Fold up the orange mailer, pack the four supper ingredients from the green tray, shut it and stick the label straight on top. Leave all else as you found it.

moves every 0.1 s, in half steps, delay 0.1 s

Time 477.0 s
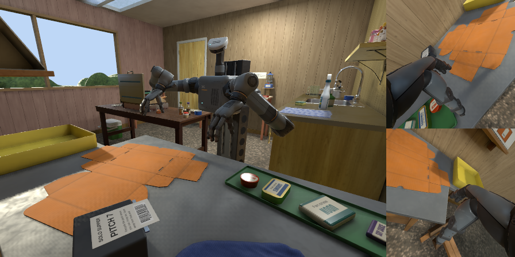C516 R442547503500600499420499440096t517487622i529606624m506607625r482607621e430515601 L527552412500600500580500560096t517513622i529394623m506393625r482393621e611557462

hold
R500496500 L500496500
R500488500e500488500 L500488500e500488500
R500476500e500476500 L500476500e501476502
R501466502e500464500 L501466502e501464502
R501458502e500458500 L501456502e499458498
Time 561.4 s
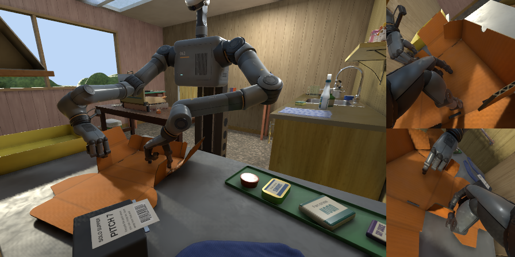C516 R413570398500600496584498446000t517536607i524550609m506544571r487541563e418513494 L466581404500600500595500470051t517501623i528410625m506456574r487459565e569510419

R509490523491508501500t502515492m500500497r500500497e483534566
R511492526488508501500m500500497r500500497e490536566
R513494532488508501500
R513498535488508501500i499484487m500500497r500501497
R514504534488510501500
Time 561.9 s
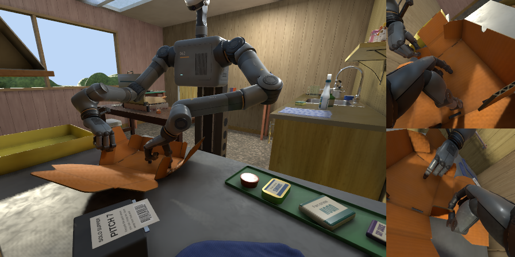C516 R416567404498599485580493441000t516537607i524550610m506544567r487541559e416520508 L466581404500600500595500470051t517501623i528410625m506456574r487459565e569510419

R513508535490510503500
R514514537490510503500t505514493m500501498r500501499
R513520535490510503500
R512526534490508503500
R511530529490508503500
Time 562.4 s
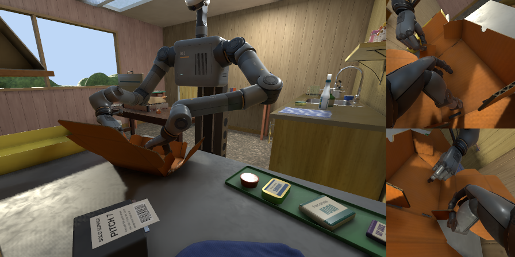C516 R420567413494596473575486435000t515537607i524550609m506545563r486542557e418528526 L466581404500600500595500470051t517501623i528410625m506456574r487459565e569510419

R507534524491508501500
R505536521494508502500
R503536515494508502500
R501534509494506502500
R498528504498504501500
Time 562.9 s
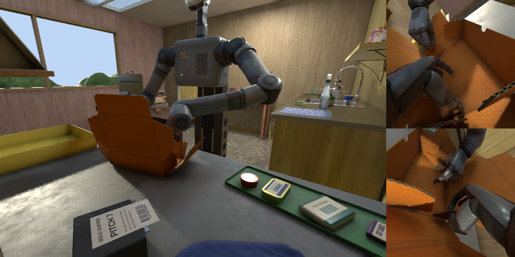C516 R423571420490593464570481431000t514537607i524550609m506545563r486542556e424532538 L466581404500600499595500470051t517501623i528410625m506456574r487459565e569510419

hold
hold
R495518493
L505532497t500498501
L507506495t500499501r500500501
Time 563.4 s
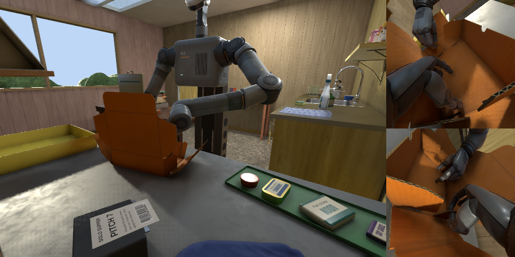C516 R423572421489592462569480431000t514537607i524550609m506545563r486542556e425533540 L466581404500600499595500470051t517500623i528410625m506456574r487459565e569510420

L507480495t500501500i500498500m500500501
L500476497i500498500r500501502
Lt500502500m500500501
hold
hold
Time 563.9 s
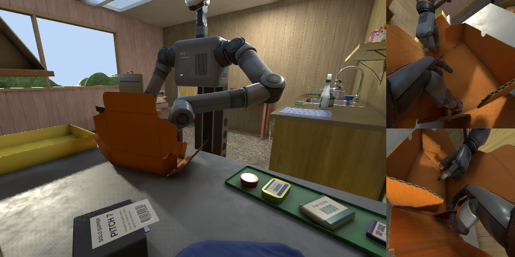C516 R423572421489592463569480431000t514536606i524550608m506545563r486542556e425533540 L467577404500600500596500470053t517501623i528406625m506456575r487460567e571509419

L498502497
hold
L498492497t500496499i499505498
L498476497
L498450497t500495498i499506495
L499426496t501494493i500505493
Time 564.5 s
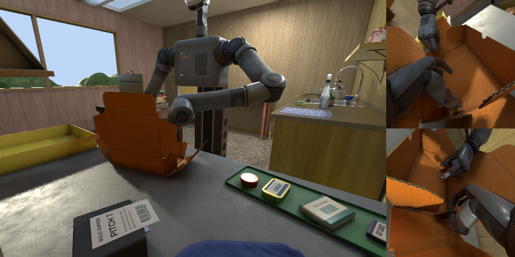C516 R423572421489592463569480431000t514536606i524550608m506545563r486542556e425533540 L467574404500600500596500470048t517498623i527411624m506456575r487460567e572508419

L511418502500498503500t500495493i500505493
L534428510500496507500t500496493i500504493
L558452520496492512500t500495493i500505493
L580482529496490518500t500495494i500505494
L584508536497490520500t500495494i500505496
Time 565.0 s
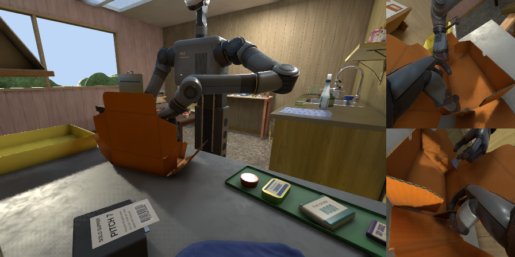C516 R423572421489592463569480431000t514536606i524550608m506545563r486542556e425533540 L473555407494600497596505474036t517490614i527420613m506456575r487460567e585499419

L575524533497490520500t500495496i500504499e588458555
L551536523498494514500t500496498i500504500e556474541
L523548511t500496499i500505500
L501552502t500495500i500505500
L493550497i500505500
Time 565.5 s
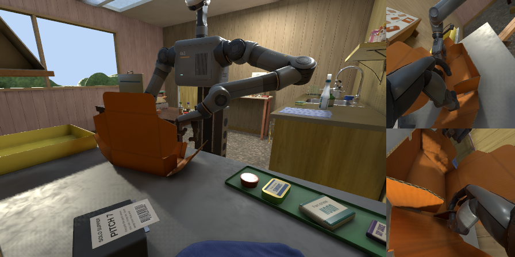C516 R424572421489592463569480431000t514536606i524550608m506545563r486542556e425533540 L490561415481598493596517479025t517483608i526427609m506456575r487460567e604493431

L494538499t500496500i500505500
L496518498500498500500i500505500
L498506497t500497500i500505500
Lt500497500i500505500
Lt500497500i500505500
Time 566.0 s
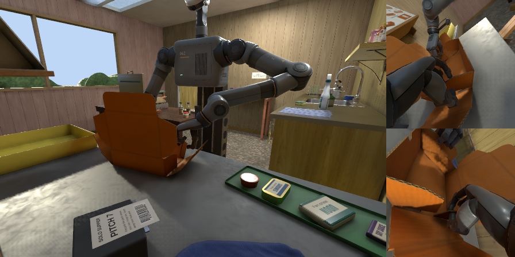C516 R423572421489592463569480431000t514536606i524550608m506545563r486542556e425533540 L489569415481598493596517480014t518477608i526435609m506456575r487460567e602498432

Lt500496500i500505500
Lt500496500i500505500
Lt500496500i500505500
Lt500496500i500505500
Lt500496500i500505500
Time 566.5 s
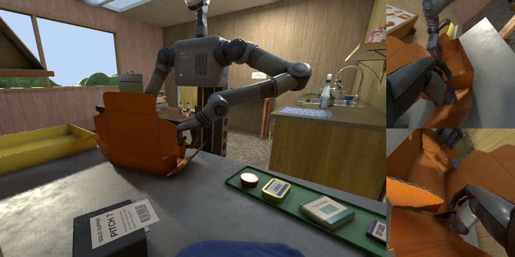C516 R423572421489592463569480431000t514536606i524550608m506545563r486542556e425533540 L489569415481598493596517480005t518471608i525443609m506456575r487460567e602498432

Lt500496500i500506500
Lt500496499
Lt500495499
Lt500495499
Lt500498499i500503498r500500499
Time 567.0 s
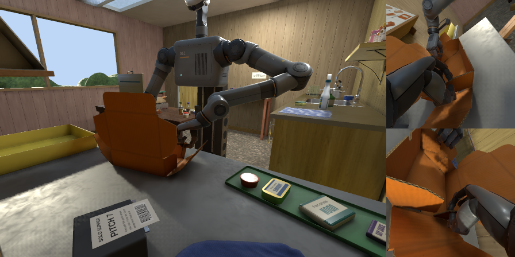C516 R423572421489592463569480431000t514536606i524550608m506545563r486542556e425533540 L489569415481598493596517480000t518466608i524449610m506456575r487460567e602498432

Lt500497498i499506496m500500497r500500497
Lt501495497i500508495
Lm500500497r500500497
Lt501493497i499507495m500500497r500500497
L499500498m500500497r500500497
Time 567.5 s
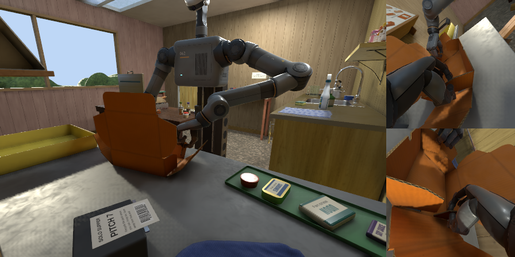C516 R423572421489592463569480431000t514536606i524550608m506545563r486542556e425533540 L489569415481598493596517480000t517465607i524450609m506456572r487460564e602498432

Lm500500497r500500497
Lm500500497r500500497
hold
Lm500500497r500499498
L498502497503502500500
L494508492510506503500m500500497r500499498
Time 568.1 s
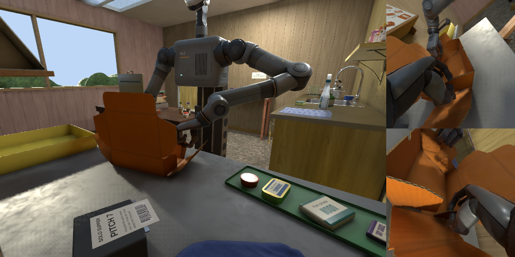C516 R423572421489592463569480431000t514536606i524550608m506545563r486542556e425533540 L489569415481598493596517480000t517465607i524450609m506456566r487460559e602497432

L488514484518512504500
L487520478523516505500
L485526476527518508500m500499499r500498499
L483530480530520508500
L484530482530520508500
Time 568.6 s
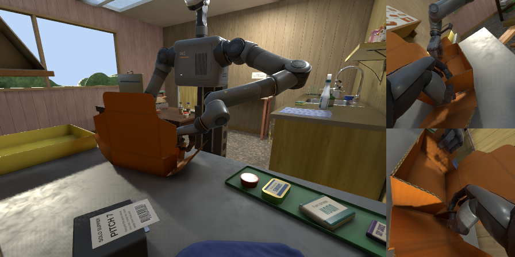C516 R423572421489592463569480431000t514536606i524550608m506545563r486542556e425533540 L486571411476596513593527473000t518465607i524449609m506455563r487458557e593499425

L488528486525516507500
L493526493518512504500
L495522496512510504500
L497518500510508503500
hold
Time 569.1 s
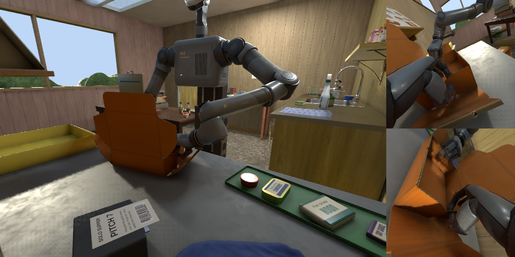C516 R423572421489592463569480431000t514536606i524550608m506545563r486542556e425533540 L483574409473591531588536469000t518466607i524448609m506455563r486457556e585507424

L503516500
hold
hold
R498504497500500500500
hold
hold
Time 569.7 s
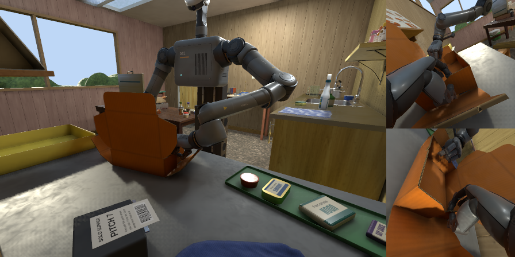C516 R423572421489592462569480431000t514537607i524550609m506545563r486542556e426533541 L482574409473590533587538468000t518466607i524448609m506455563r486457556e584507424

hold
R500502497
hold
hold
hold
hold
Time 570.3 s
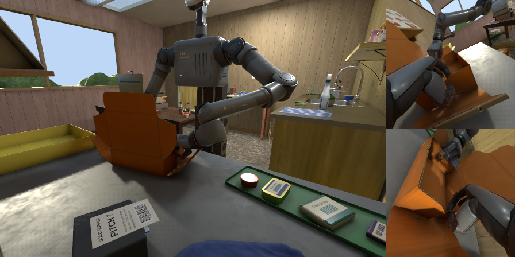C516 R423572421489592462569480431000t514536606i524550609m506545563r486542556e426533541 L482574409473591533587537468000t519466607i524448609m506455563r486457555e585507424

Rt503508496i500492494
Rt500500499i500499500
Rt500499500i500501500
Rt500498500i500502500
R498502497t500497500i500503500
Rt500497500i500503500
Rt501491502i501511500m500499504r500499504
Rt502488501i502516500m500498507r500498506
Rt502487501i501516500m500498508r500498507
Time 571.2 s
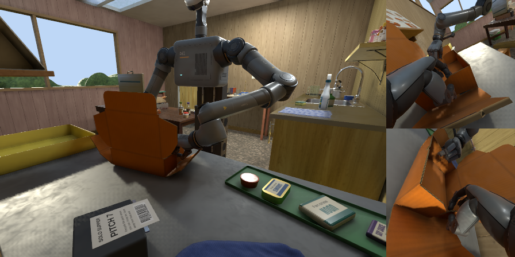C516 R423572421489592462569480431005t515530607i525558609m506544565r487542559e425533541 L482574409473591533587537468000t519466607i524448609m506455563r486457555e585507424

Rt502493500m500500506r500499506
Rt501498500m500501505
Rt501501500
Rm500501504r500500501
Rm500501504r500500501
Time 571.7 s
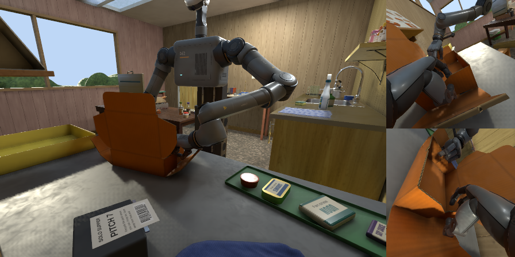C516 R423572421489592462569480431020t517521608i526571609m506544573r487540566e425533541 L482574408473591533587537468000t519466607i524448609m506455563r486457555e585507424

hold
hold
hold
Lt498493498
R497498495
R492488496m500500503
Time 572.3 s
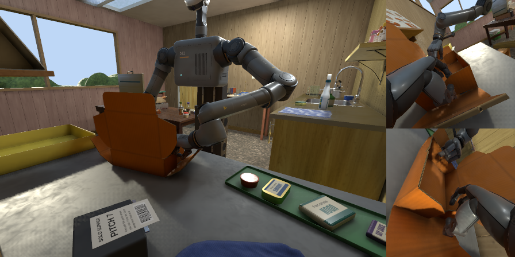C516 R423571421488592462569480431020t517521608i526571609m506544576r487540567e425533541 L482574409473591533587537468000t518466607i524448609m506455563r486457555e584507424

R486462500505498497500m500500502
R481432511508494494500m500500499
R478420521512490489500m500500498
R476426529517484483500
R474434533522480479500
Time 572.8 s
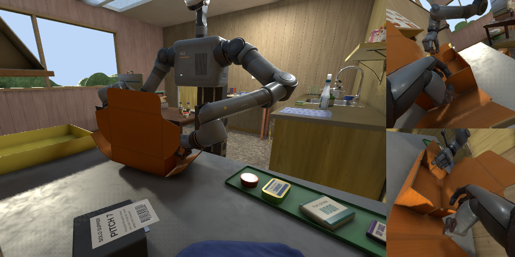C516 R419557425496595468572481433020t517521608i526571609m506544576r487540567e419529540 L483574408473591533587537468000t517465607i524449608m506455563r486457555e585507424

R475438535524480478500
R477444533521482481500
R481454526517484483500e478480479
R487468516512488486500
hold
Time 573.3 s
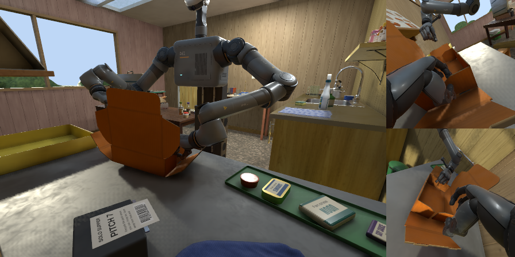C516 R414542435517598486579479443020t517522608i526571609m506544575r487540567e408521535 L483574408473591533587537468000t517466607i524449608m506455563r486457555e585507424

hold
hold
hold
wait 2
R502500499
hold
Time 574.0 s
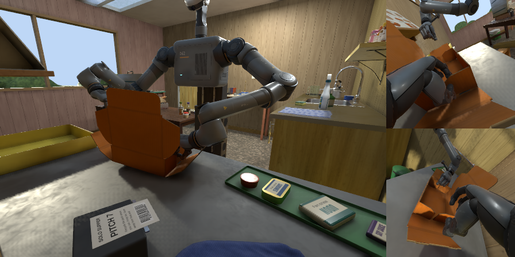C516 R414541435517598487579479443020t517522608i526571609m506544575r487540567e408521535 L483574408473591533587537468000t517466607i524449608m506455563r486457555e585507424

hold
hold
Rt500499501i500501502
Rt500495508i500508510m500501511r500499505
Rt499483514i502521515m500510531r500501524
Rt500472513i502528512m500538546r499527549
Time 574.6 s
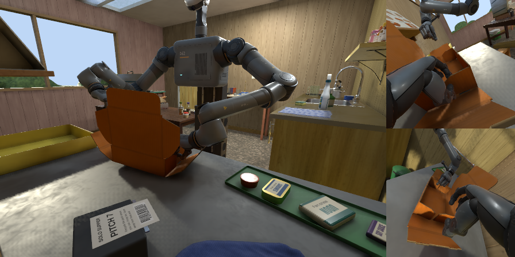C516 R414541435517598487579479443026t517518613i527577616m506544582r487539570e408521535 L482574408473591533587537468000t517466607i524449608m506455563r486457555e585507424

Rt500473506i502522504m500559536r495561548
Rm500552517r495560528 Lt500493497
Ri501505498m500527502r497535506
Rt500497499m500510499r499516498
Rr499509498
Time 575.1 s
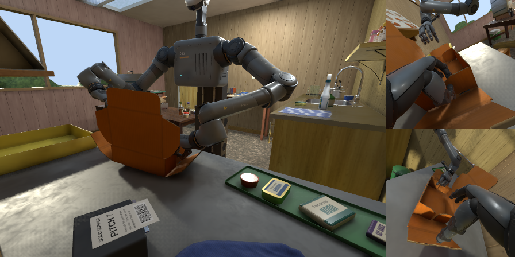C516 R414541435517598487579479443096t517489622i529604624m506604625r483599623e408521535 L483574408473591532587537468000t517466607i524449608m506455563r486457555e585507424

Ri500501500
Rt500499500
hold
Rt500504502i500497502m500499500r500498500
R493502500502502499500t500514502i499488502m500494500r501493500 L503516500506504498500
